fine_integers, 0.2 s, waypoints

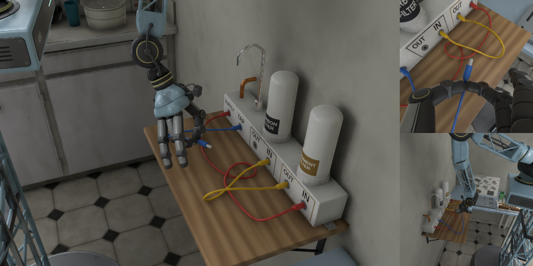R 494 24 978, 38 -33 -86, -69 -72 -3, 0, tips 0 -13 158, 30 100 174, 0 7 162, -30 98 175. Camera 329 -821 1649, 16 78 -60, 98 -20 0
49395,2442,97807,26664,-10764,7424,0,0,-1333,15831,3034,9962,17443,0,696,16248,-3034,9764,17532

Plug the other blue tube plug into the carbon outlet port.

50805,2505,98269,27606,-8794,8795,0,0,1094,13977,3034,9668,17544,0,-3204,12538,-3034,9520,17630
